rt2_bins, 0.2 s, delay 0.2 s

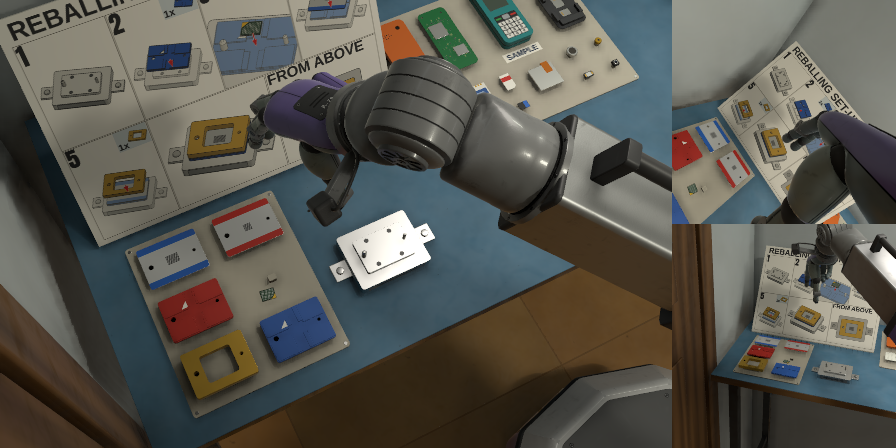R 655 347 237, 0 -1 -100, 99 12 0, 88, tips 15 -4 122, 24 99 120, 6 99 123, -8 31 79, -18 33 71. Base. Camera 360 587 931, 29 -30 -91, -65 -76 4

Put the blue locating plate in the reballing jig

0 121 135 106 128 130 168 25 128 129 128 128 128 128 128 127 128 128 128 128 128 128 128 128 128 128
